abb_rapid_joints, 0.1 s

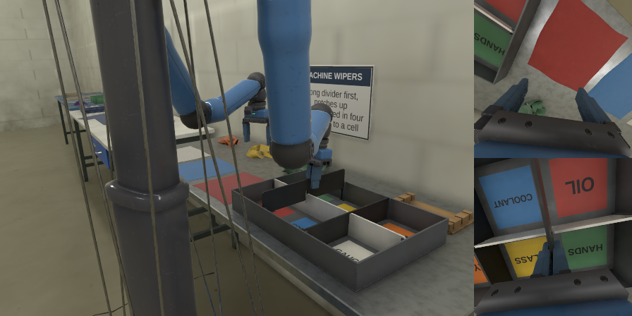R joints -11 4 97 4 -106 35, 431 -130 100, -10 5 -99, 39 92 0, 9. L joints -7 22 87 0 -110 7, 561 160 186, 0 0 -100, 0 100 0, 94. Torso joints 816. Base. Camera -548 -556 512, 77 57 -29, 58 -81 -5
T_ROB_R: MoveAbsJ [-11.5,3.7,97.0,3.8,-105.6,35.4], vmax, fine, tool0;
T_ROB_R: g_MoveTo 8.9;
T_ROB_L: MoveAbsJ [-6.7,22.4,87.3,0.0,-109.6,6.7], vmax, fine, tool0;
T_ROB_L: g_MoveTo 94.0;
Set_torso [815.5];
Set_base [0.0,0.0,0.0];

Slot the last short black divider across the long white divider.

T_ROB_R: MoveAbsJ [-11.5,3.6,96.2,3.8,-104.7,35.3], vmax, fine, tool0;
T_ROB_R: g_MoveTo 0.0;
T_ROB_L: MoveAbsJ [-6.6,22.3,87.3,0.0,-109.7,6.6], vmax, fine, tool0;
Set_base [0.0,0.2,0.0];
